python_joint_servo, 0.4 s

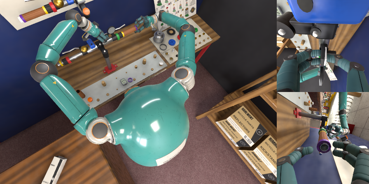R joints 87 68 -93 50 20 93 55, 572 -269 180, 0 100 3, -22 -3 98, 45, tips 0 -31 130, 12 31 131, -12 31 131. L joints 124 44 -90 71 -45 64 46, 564 -49 225, -2 -54 -84, 100 0 -2, 6, tips 0 13 129, 12 -10 130, -12 -10 131. Torso joints 440. Base. Camera -67 134 932, 28 -21 -94, -54 -84 3
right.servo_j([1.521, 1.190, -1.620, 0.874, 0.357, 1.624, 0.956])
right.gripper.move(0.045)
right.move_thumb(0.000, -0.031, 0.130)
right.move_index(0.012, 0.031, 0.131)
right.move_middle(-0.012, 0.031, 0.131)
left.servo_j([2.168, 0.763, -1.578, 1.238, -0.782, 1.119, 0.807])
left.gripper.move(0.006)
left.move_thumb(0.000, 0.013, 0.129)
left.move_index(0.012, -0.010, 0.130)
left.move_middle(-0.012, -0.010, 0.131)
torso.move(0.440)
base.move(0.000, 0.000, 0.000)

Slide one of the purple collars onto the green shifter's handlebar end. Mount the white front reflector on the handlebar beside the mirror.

right.servo_j([1.516, 1.187, -1.622, 0.874, 0.358, 1.623, 0.954])
right.gripper.move(0.046)
right.move_thumb(0.000, -0.032, 0.130)
right.move_middle(-0.012, 0.032, 0.131)
left.servo_j([2.165, 0.763, -1.576, 1.232, -0.780, 1.124, 0.803])
left.gripper.move(0.000)
left.move_thumb(0.000, -0.003, 0.117)
left.move_index(0.012, 0.005, 0.122)
left.move_middle(-0.012, 0.005, 0.121)
torso.move(0.441)
